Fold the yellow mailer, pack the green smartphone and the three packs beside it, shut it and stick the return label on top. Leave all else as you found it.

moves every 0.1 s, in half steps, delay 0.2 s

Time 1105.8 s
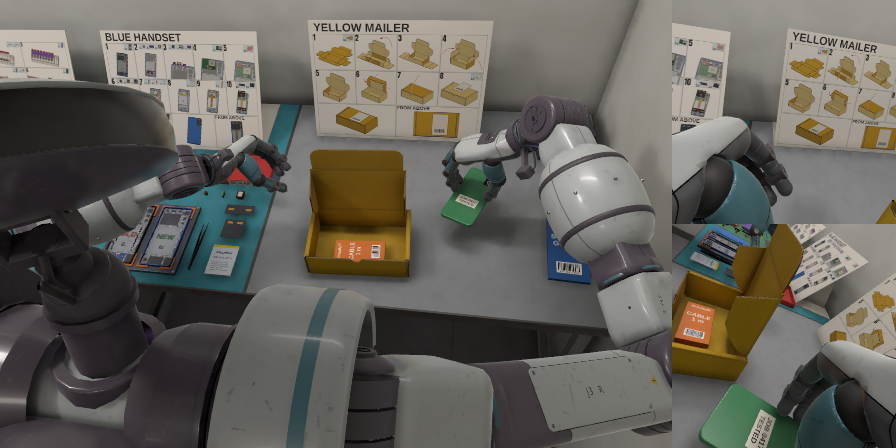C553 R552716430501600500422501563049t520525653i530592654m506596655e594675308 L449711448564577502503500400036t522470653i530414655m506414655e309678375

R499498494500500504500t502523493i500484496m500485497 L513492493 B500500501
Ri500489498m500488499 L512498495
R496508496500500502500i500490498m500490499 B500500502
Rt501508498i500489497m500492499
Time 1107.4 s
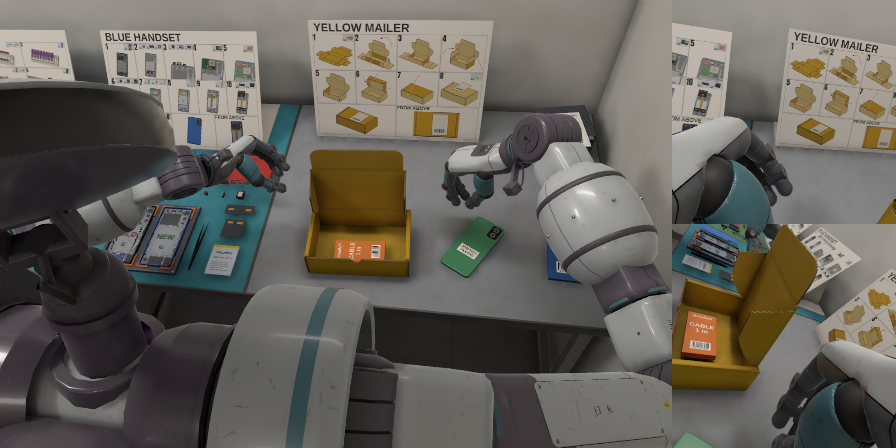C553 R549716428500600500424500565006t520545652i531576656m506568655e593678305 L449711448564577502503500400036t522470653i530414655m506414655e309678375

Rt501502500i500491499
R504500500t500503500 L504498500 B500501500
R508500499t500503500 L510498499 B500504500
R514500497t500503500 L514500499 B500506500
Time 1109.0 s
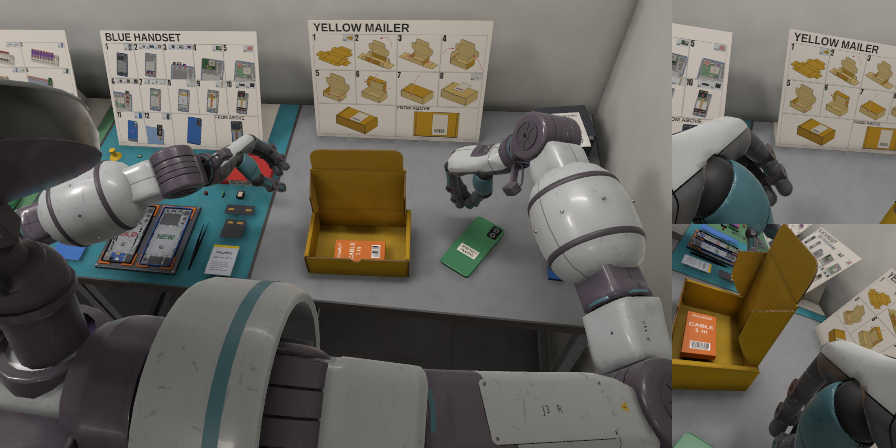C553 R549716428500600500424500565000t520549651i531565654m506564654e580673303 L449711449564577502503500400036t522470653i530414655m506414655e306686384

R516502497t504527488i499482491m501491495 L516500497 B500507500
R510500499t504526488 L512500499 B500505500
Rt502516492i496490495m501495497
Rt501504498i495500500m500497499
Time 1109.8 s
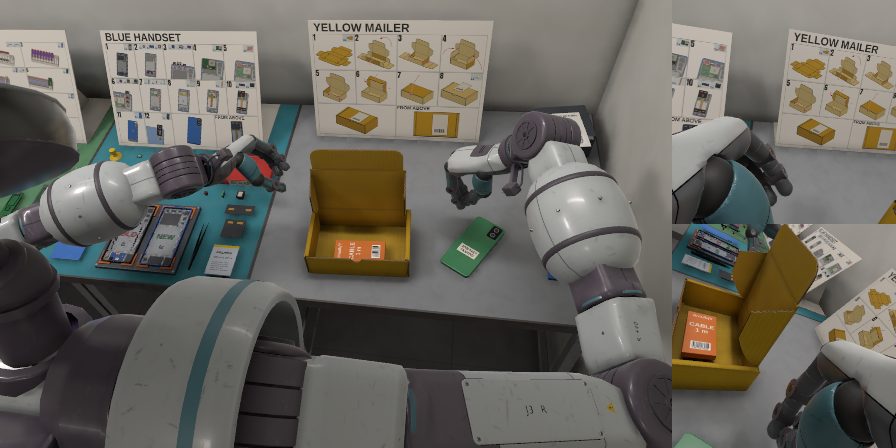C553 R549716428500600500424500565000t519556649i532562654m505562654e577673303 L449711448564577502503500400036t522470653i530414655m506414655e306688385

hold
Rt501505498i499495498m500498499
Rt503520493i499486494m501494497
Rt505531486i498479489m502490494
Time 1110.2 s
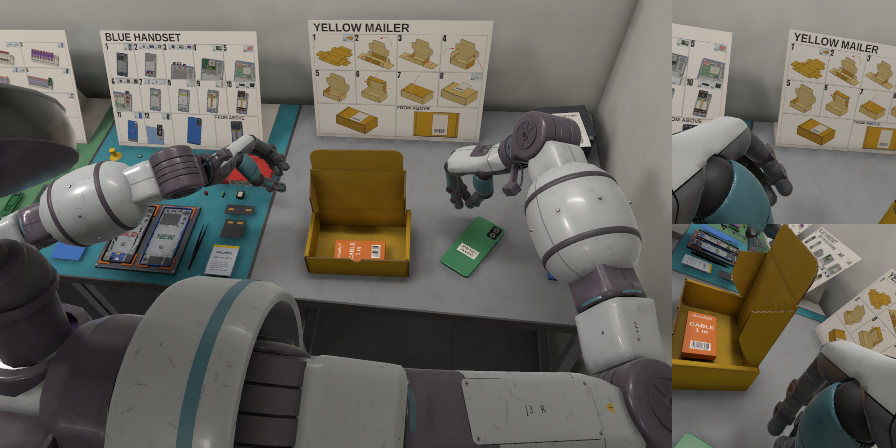C553 R549716428500600500424500565000t519549650i532564655m505564654e577673303 L449711448564577502503500400036t522470653i530414655m506414655e306688385

Rt504525489i497483491m501492495
R502504496t504514494i500492496m500499499
R505510492t504485503i505511502m498519503
R507514487t500456505i504540504m498538504
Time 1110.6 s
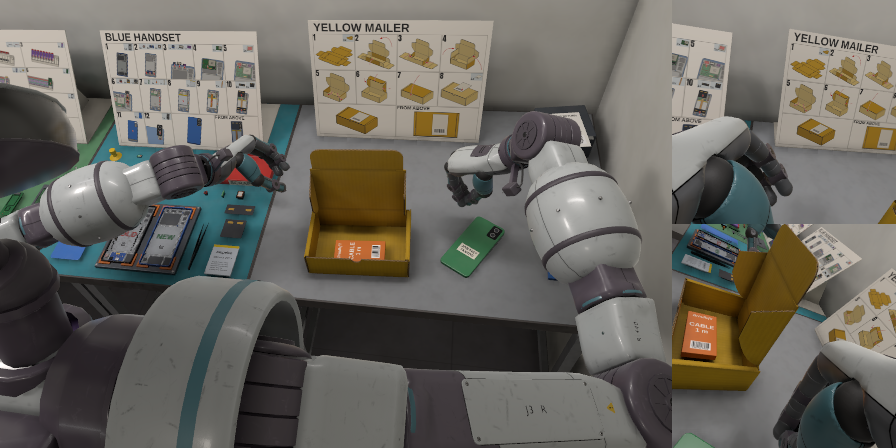C553 R549716427500600500424500565000t516555648i526564654m504563654e577672303 L449711449564577502503500400036t522470653i530414655m506414655e306688385

R507516485500502500500t499447504i503544504m498545502
R507516487t501461501i501530501m502529499
R509514487i501517497m503514497
R509516487t503495499i499508497
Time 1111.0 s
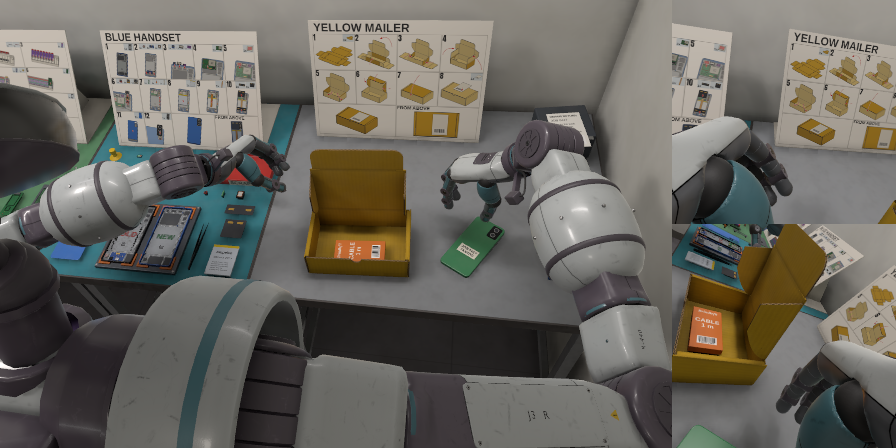C553 R550719425500600500424500565078t517508653i532605658m503608657e578672299 L449711448564577502503500400036t522470653i530414655m506414655e306688385

R507514487i499505498
R507516485500502502500t501501500i499501499
R507514485i499499500
R507516485
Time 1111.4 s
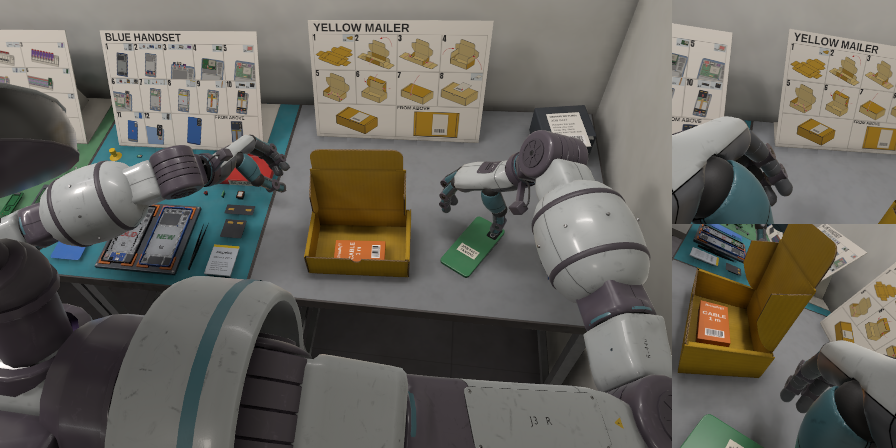C553 R552723422499600500425499566089t520503652i531613655m505612655e578672296 L449711449564577502503500400036t522470653i530414655m506414655e306688385

R507514487
R507514487m501500500
R507514487t501501501i500499500
R507512491
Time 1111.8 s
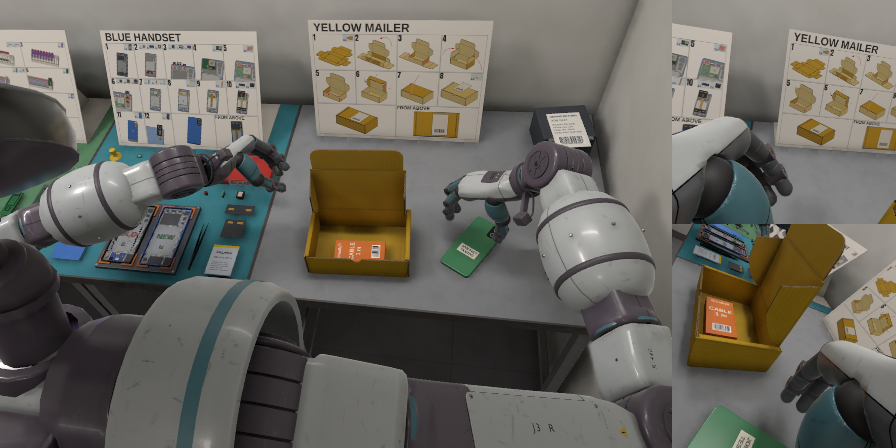C553 R553726419499600500425499566088t520504652i530612655m505612655e579671293 L449711449564577502503500400036t522470653i530414655m506414655e306688385

R504506496
hold
hold
hold
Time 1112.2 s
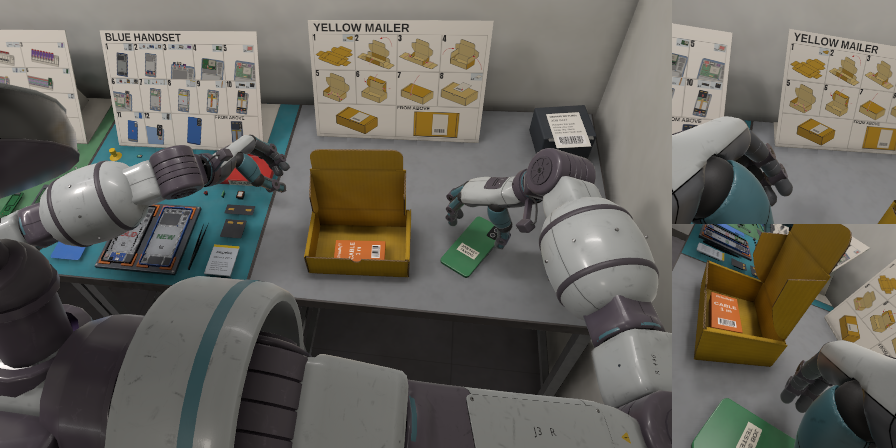C553 R554727418499600500425499566086t521505653i530611655m506612655e579671292 L449711449564577502503500400036t522470653i530414655m506414655e306688385

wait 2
R500524500
R500546500
R500548500
R500534502
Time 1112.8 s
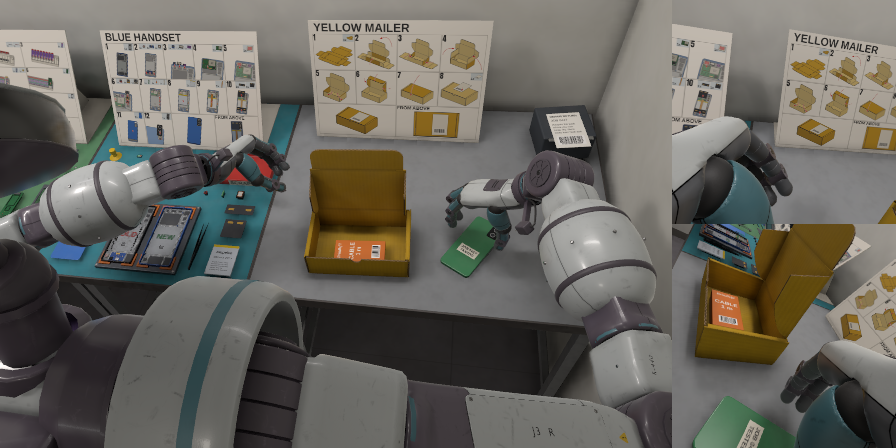C553 R554732417499600500425499566086t521505653i530611655m506612655e578673292 L449711448564577502503500400036t522470653i530414655m506414655e306688385

R498526500
R500520500
R500518500
R500518500
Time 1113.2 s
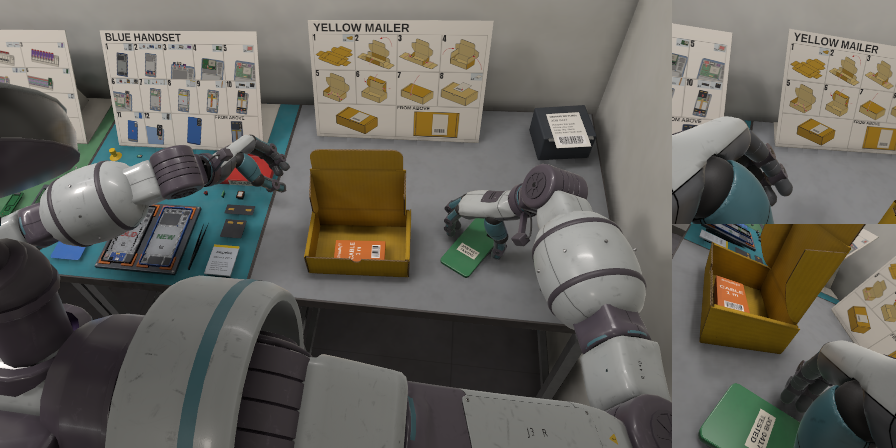C553 R554738418499600500425499566086t521505653i530611655m506612655e576676292 L449711448564577502503500400036t522470653i530414655m506414655e306688385

R500514498i500501500
Rt500506500i500498500m500498500
Rt501510500i499495500m500497500
Rt501512500i499494500m500496500
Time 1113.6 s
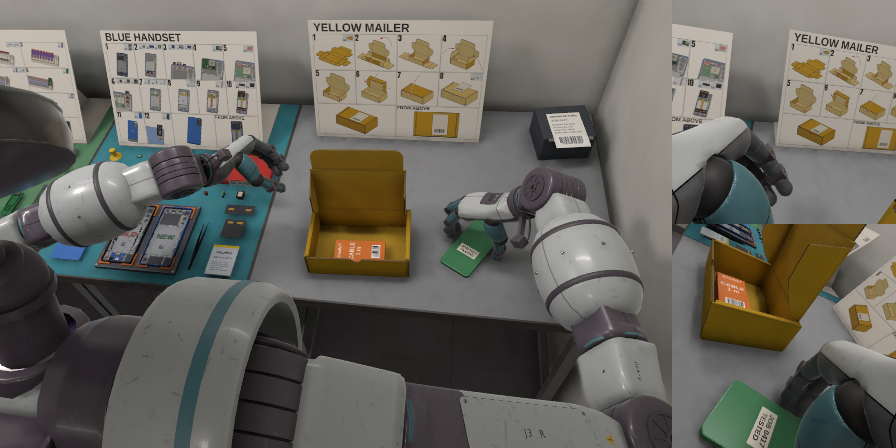C553 R554739418500600501425499566087t521504653i530611655m506612654e576677292 L448711448564577502503500400036t522470653i530414655m506414655e306688385

Rt501515500i500492500m500494500
R500510500t501527499i500485500m500489500
R500508500t502539495i500476498m500486499
R500504500t503537493i500476497m500486498
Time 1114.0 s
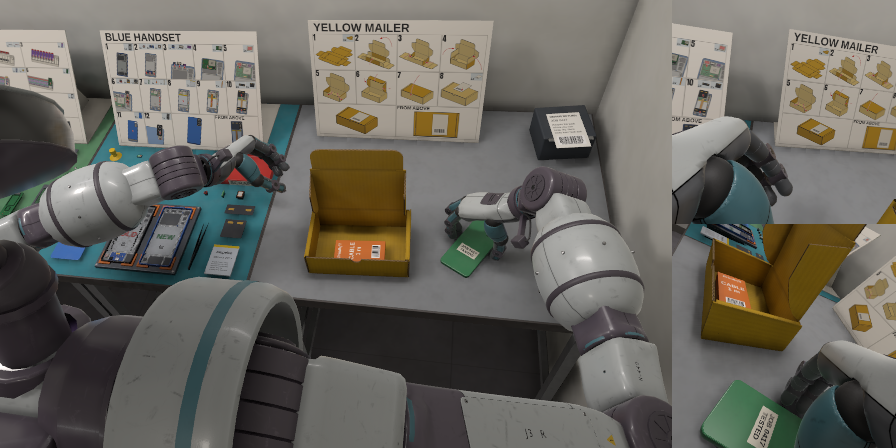C553 R555739418500600500425500566073t521512653i530605655m506606654e576677292 L449711448564577502503500400036t522470653i530414655m506414655e306688385

R498502500i500477496m500487498
R498500500t502527495i500480497
R500506498i500487498m500490499
R500506500t501520496
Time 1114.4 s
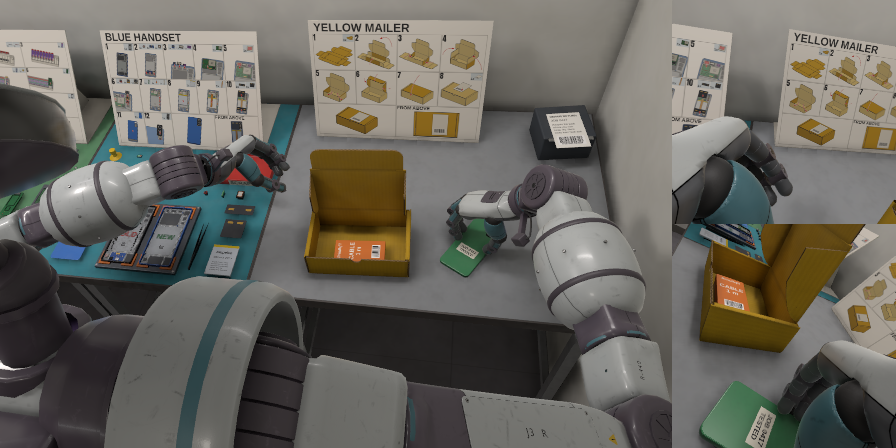C553 R554738418500600500425499566049t522526652i530594654m506598654e576676292 L448711448564577502503500400036t522470653i530414655m506414655e306688385

R500504500t501521496i500486498m500489499
Rt501523495
R500502498
Rt502525494i500485497m500489498
hold
Rt502527493i500484496
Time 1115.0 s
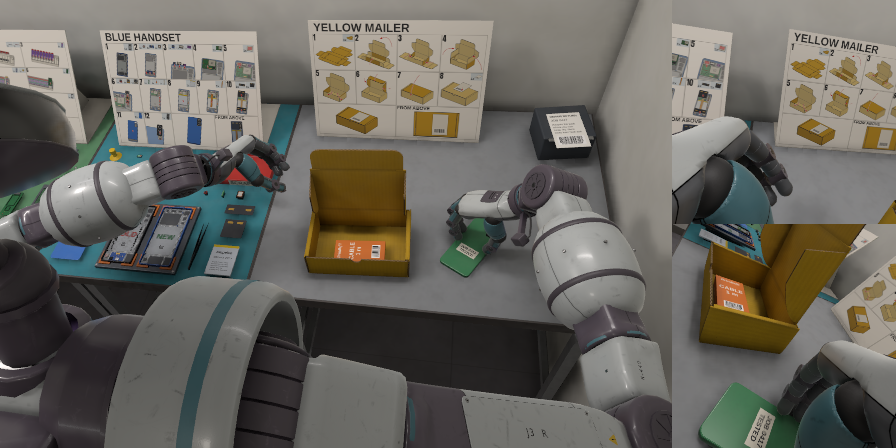C553 R554738418499600501425499566049t522525653i530593654m506597655e576676292 L449711448564577502503500400036t522470653i530414655m506414655e306688385

R500502500
Rt502528492i499483496m500488497
Rt503530492i499482496
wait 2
R502496500
R502490500
R500480500
R500472500
R500462500
